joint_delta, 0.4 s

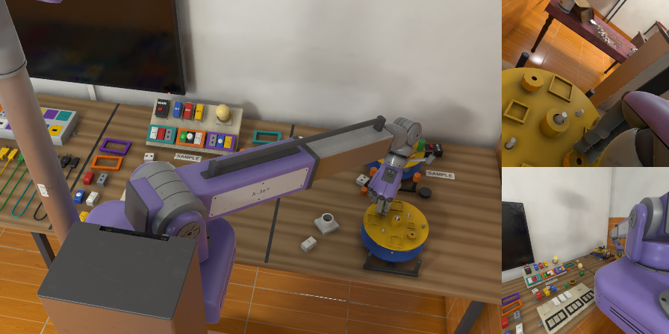R joints 46 77 243 -17 -110 151, 433 -484 100, 0 0 -100, -95 30 0, 13, tips 10 32 121, 21 61 122, 6 59 123, -7 29 64, -17 31 57. Torso joints 702. Base. Camera -623 -305 1312, 68 13 -72, 19 -98 0

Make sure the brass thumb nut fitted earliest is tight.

R505501504521491539487t516538478i498474490m499485492r500500499l501500501 B500500500
